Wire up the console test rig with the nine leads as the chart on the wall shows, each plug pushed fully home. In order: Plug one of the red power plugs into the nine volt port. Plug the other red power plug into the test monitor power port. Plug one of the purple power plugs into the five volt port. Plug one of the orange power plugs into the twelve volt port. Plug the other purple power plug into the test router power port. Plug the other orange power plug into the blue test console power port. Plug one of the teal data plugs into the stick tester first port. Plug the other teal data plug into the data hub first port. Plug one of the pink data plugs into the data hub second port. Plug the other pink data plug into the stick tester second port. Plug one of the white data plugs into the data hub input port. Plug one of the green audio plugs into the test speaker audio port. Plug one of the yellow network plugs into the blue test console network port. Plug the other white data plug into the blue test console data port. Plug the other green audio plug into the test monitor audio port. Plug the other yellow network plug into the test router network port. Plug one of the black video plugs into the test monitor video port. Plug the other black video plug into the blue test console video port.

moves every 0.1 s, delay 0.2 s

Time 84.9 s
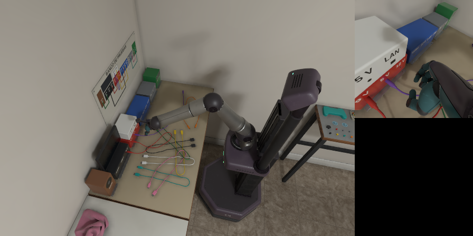C551 R452790458466593485492513599010t517529606i517564608m506543574r490541565l479539559e550691434

R533498512501475501500
R533498512502475501500
R533498512502474501500
R532498512501474501500
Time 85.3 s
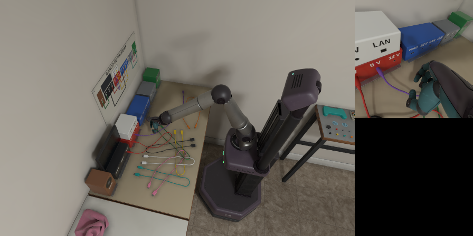C551 R464789462471593476461512592010t517529606i517564608m506543574r490540566l479539559e560684440

R532498512501474501500
R532498513501474501500
R533498512501474501500
R533498512501474502500e540504560
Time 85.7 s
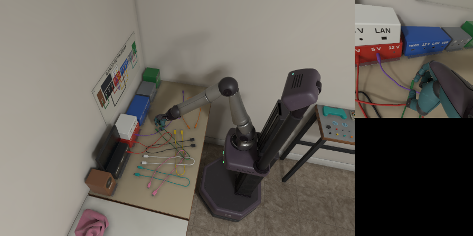C551 R474789466478593470437510577010t517529606i517564608m506543574r490540566l479539559e569680450

R532498512500474502500e543510564
R532498512500474502500e547518568
R531497512500474502500e551526571
R532497512500474502500
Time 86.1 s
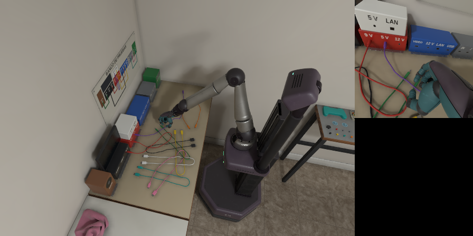C551 R485789469486593466417508556010t517529606i517564608m506543574r490540566l479539559e581680467

R532496513500474502500
R532497513500474502500
R532497512500474502500
R532498511499474503500
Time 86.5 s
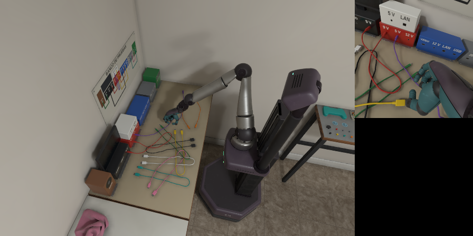C551 R495788473495593464405506530010t517529606i517564608m506543574r490540566l479539559e597689489

R532499511499474503500
R532500511499474502500
R532502511499474502500
R531503510499474502500
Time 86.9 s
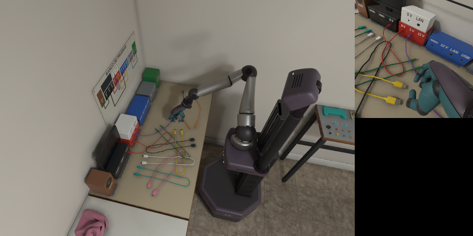C551 R506788477503593463400504502010t517529606i517564608m506543574r490540566l479539559e612705505

R530508509499474502500e519545520
R528512509499474501500e512543518
R524519507499477501500e506539515
R519523506499481500500e501533512
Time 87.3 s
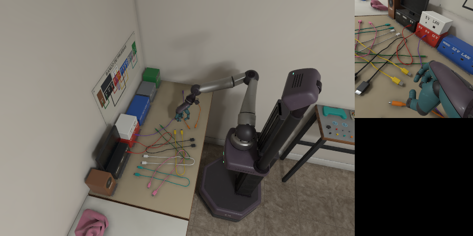C551 R516789480511593464404501473010t517529606i517564608m506543574r490540566l479539559e621720514

R512519503500488500500e499522508
R506511501
hold
R501501499500499500500
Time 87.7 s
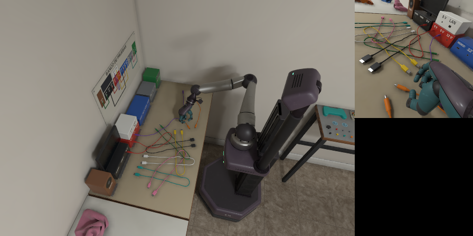C551 R522796483517593466411500455010t517529606i517564608m506543574r490540566l479539559e622732518

hold
hold
hold
hold
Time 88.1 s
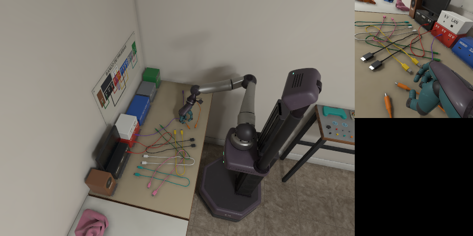C551 R522797483518593467412500453010t517529606i517564608m506543574r490540566l479539559e622733518

hold
R500499498
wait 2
R505508490500501501500
R508516483500502502500
R509521481
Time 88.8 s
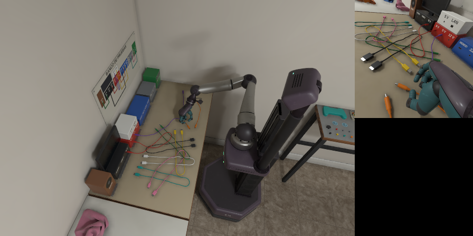C551 R522796482518593467412500453010t517529606i517564608m506543574r490540566l479539559e622733518

R507520485
R504514492500501501500
hold
R501502498
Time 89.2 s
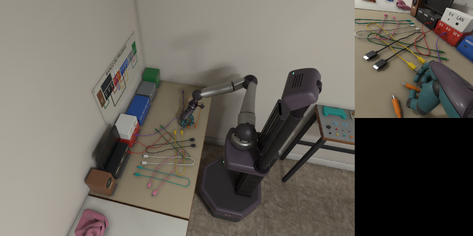C551 R524803477516593466411499455010t517529606i517564608m506543574r490540566l479539559e624734518

hold
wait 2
Rt501505500i501494500
hold
Ri501494499
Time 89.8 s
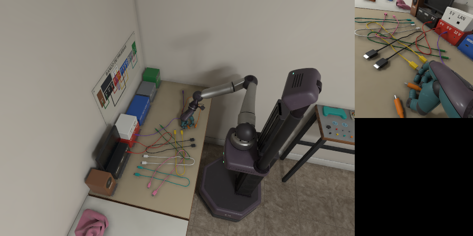C551 R524804477515593466411498455010t517529606i517564608m506543574r490540566l479539559e624734518

Rt500502500i501494500
Ri501495500
Ri500499500
Rt500501499i500498498
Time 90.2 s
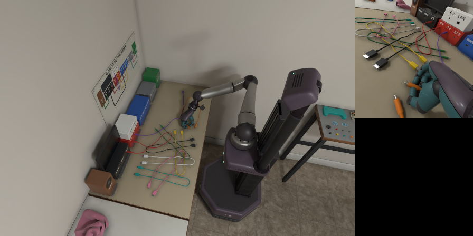C551 R524804477515593466411498455002t518534606i519558608m506543574r490540566l479539559e624734518

R501501499t501504497i501495496m500500497r500500497l500500498
Rt501506496i501493496
R501501499m500500497r500500497l501500497
R500501500t500507497i501492497m500500497r500500497
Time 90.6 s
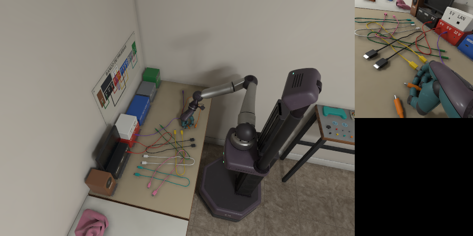C551 R524804477515593466411498455000t518534606i519555607m506543573r490540565l479539559e624734518

R500502500t500505498i501494498m500500497l501501498
Rt500504499i501495498m500500497r500500497l500500498
Rt500505498m500500497l500500498
Ri501494497m500500497r500501497l500500498
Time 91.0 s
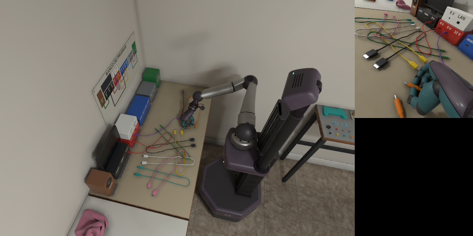C551 R524804477515593466411498455000t518535606i519555608m506543569r490540561l479540555e624735519

Rt500506497i501493497m500500497l500501498
Rt500507497i501493496m500500497r500501498l500501498
Rm500501498r500501498
Rl500501499
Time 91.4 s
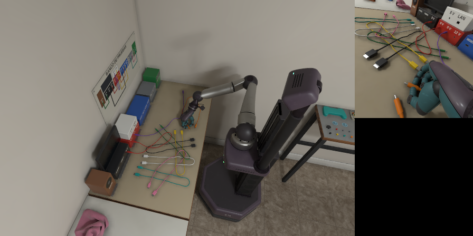C551 R524804477515593466411498455000t518535606i519555608m506543565r490541558l479540553e624735519

Rm500502499r500501499
R500498499
R499492499
R497484499500501500500r499501499
R492476498500506500500t500505498i501495497
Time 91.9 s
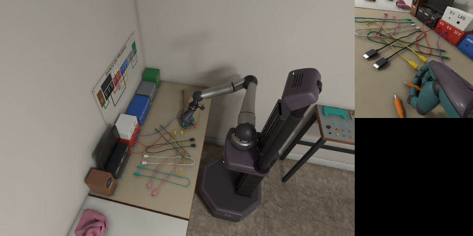C551 R524804477515593466411498455000t518535606i519555608m506545563r490542556l478542551e624735519

R486473497500512499500t500503499i501497498r500501500
R482473496500519499500m500499501r500500501
R480475495500522498500m500499502l501500501
R479477495500524498500r500500501
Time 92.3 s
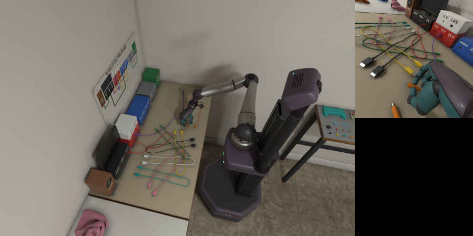C551 R521797476513593465407499462001t518535606i519555608m506545563r490543556l478542551e624730517

R479479495500525498500
R478480495500525499500
R477481494500525499500
R476482494500525499500
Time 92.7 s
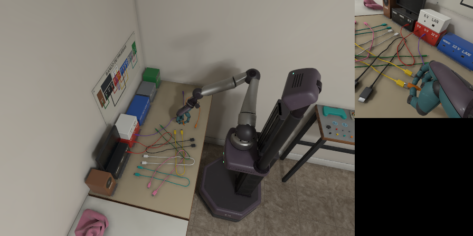C551 R514790475506593463401501488000t518535606i519555608m506544564r490543557l479542552e622716511

R475484494500525498500
R474486494500526498500
R473488494500525498500
R473489494500525498500
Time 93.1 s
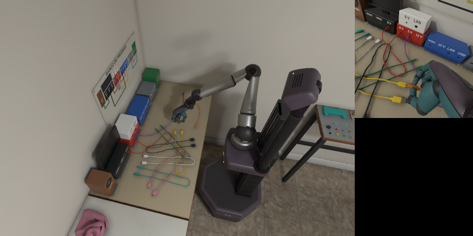C551 R506785473497592462401504516000t518535606i519555608m506544564r490543557l479542552e615699500

R472491494500525499500i500496498l500499501
R472492495500525499500l500499500
R471494494500525499500t500504498
R472495494500525499500i501495497m500500499r500500499l500501499e460480442
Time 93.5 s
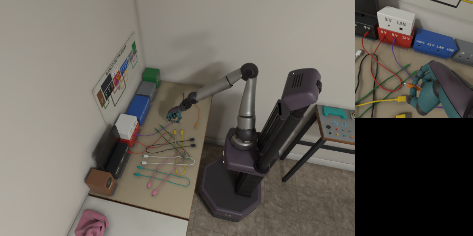C551 R497782471489592463410506543000t518535606i519555608m506544564r490543557l479541552e603684483

R473496494500524499500t500506497i501494496e462487446
R473497495499524500500i501493496
R474499495499523500500t501507497i502492496
R473501494499524500500m500501499
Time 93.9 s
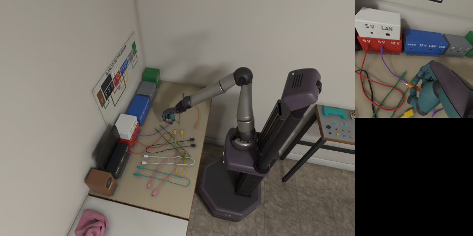C551 R487781470481592467425508565000t518535606i519555608m507544564r490543557l478542552e589677465

R473503494499524499500l500500499
R473505494499525499500r500501499
R473507494499525499500
R474510494499526499500i500493496
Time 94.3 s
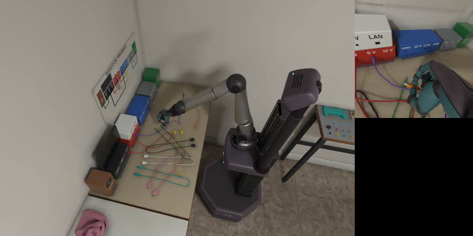C551 R478782468474592471444510582001t518534606i520555608m507545563r490543556l478542551e578677451

R474512494499526500500t500504498i499496497
R475515494499526500500t500503499i499497498m500499501r499500501l501500501
R476517494499525500500r500499501e463520485
R477518495498525500500m500499502l501499501
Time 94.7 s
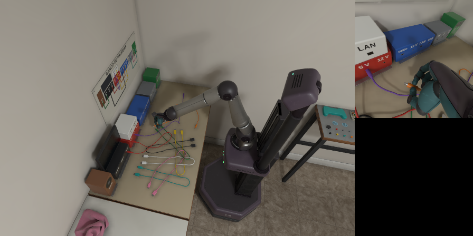C551 R469785466468592478470512595001t518534606i519555608m507545563r490543556l478542551e567680443

R477518496498525500500r500499501l500499501
R476517497498525500500
R475515498498525500500
R474513500499521500500
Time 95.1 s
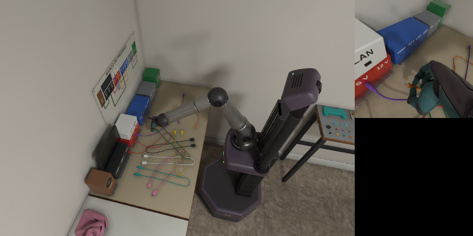C551 R461791465463592486497514599000t518534607i519555608m507544565r490542557l478541552e556687438

R473510502499516500500
R478507504500510500500
R486503503
R495501502500502501500
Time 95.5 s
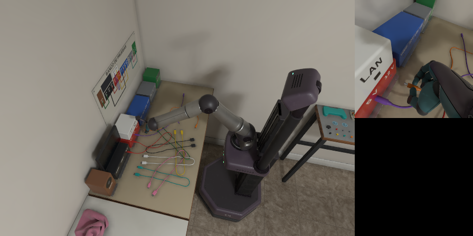C551 R452795465461592493519515597000t518534607i519555608m507544565r490542558l478541552e545696435

hold
hold
hold
hold
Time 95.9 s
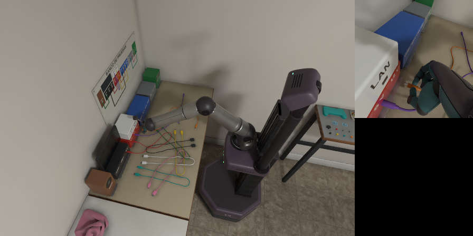C551 R449796465460591495522515596000t518534607i519555608m507544565r490542558l478541552e542699435

hold
R501499501
R501499502
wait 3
R500499501
R496498502500501499500
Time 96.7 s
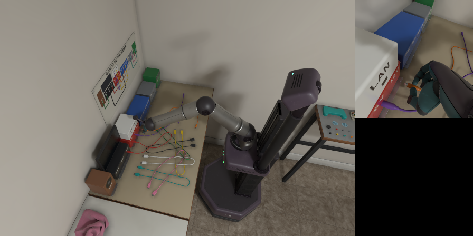C551 R449796466460591495522515596000t518534607i519555608m507544565r490542558l478541552e542699435

R491498504499502498500
R487498505499502498500
R486498506499502498500
R488499505
R491498503
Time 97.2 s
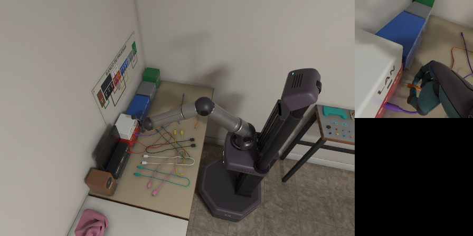C551 R447796466461592495524516596000t518534607i519555608m507544565r490542558l478541552e540701436

R495499502
R497499501
R498499501
hold
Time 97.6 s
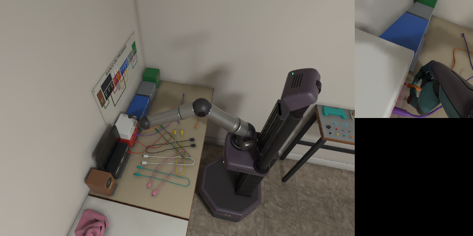C551 R443796468462593495525516596000t518534607i519555608m507544565r490542558l478541552e537704437

Rt501504498i501495497
Rt501505498m500501499r500501499
Rt501505497i501494496l501501499
Rt502506497i502493496
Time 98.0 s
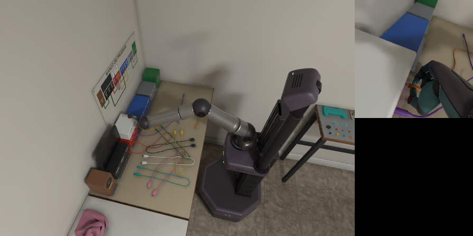C551 R443795468462592495525516596000t517534606i519555608m507544565r490542558l478541552e537705437

Rt502514492i503486491m500500501l501500500
Rt504524485i505478483r500499501
Rt505529478i506474475
R500499501500501500500i507474475m500500499r500500499
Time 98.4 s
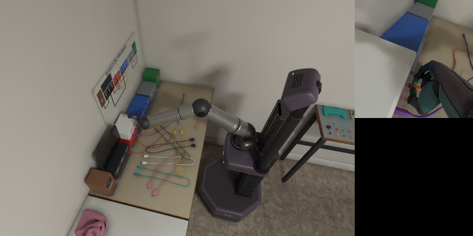C551 R443795468462592495525516596000t517535606i519555608m507545564r490543557l479541552e537705437

R499499502t505530477i507472474l500501499
Rm500500498
R498499503500501500500
R497499504500502500500
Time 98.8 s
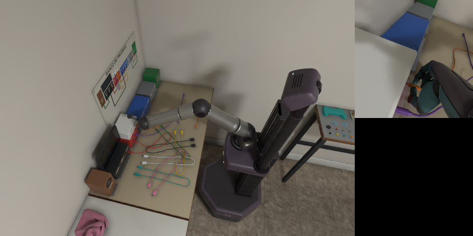C551 R442795467462592495525516595000t518536606i519555609m507545564r490543556l479542551e537705437

R496499504
R495498504500502501500
R495498504
R495498504500502501500
